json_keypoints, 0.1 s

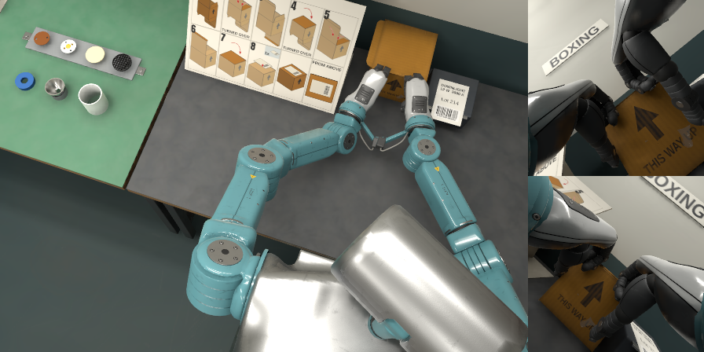R 668 5 923, 68 15 -71, 70 17 70, 34, tips 15 -17 121, 19 30 88, 6 33 87. L 686 70 930, 87 -17 -47, -46 10 -88, 17, tips -18 5 117, 21 -27 85, 8 -26 67. Base. Camera -48 136 2102, 30 10 -95, 32 -95 0
{"right": {"points": [585.9, -14.0, 1008.4, 649.2, 0.1, 904.0, 686.4, 9.0, 941.4], "thumb": [15.2, -16.9, 121.2], "index": [19.3, 30.4, 87.8], "middle": [6.1, 32.9, 86.9]}, "left": {"points": [581.8, 90.6, 986.8, 677.2, 71.5, 914.3, 694.0, 67.9, 946.6], "thumb": [-17.6, 4.9, 117.0], "index": [21.0, -26.9, 85.1], "middle": [8.4, -26.5, 67.2]}, "base": [0.0, 0.0, 0.000]}

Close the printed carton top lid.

{"right": {"points": [596.9, -17.0, 999.8, 657.2, -2.8, 893.5, 695.8, 6.1, 930.5], "thumb": [16.0, -16.8, 121.3], "index": [19.2, 30.4, 87.6], "middle": [4.2, 34.5, 92.5]}, "left": {"points": [592.7, 93.1, 979.2, 687.4, 73.0, 906.2, 703.4, 69.7, 935.8], "thumb": [-17.6, 1.9, 118.0], "index": [20.7, -27.5, 86.1], "middle": [9.2, -24.7, 68.6]}, "base": [0.1, 0.0, 0.000]}
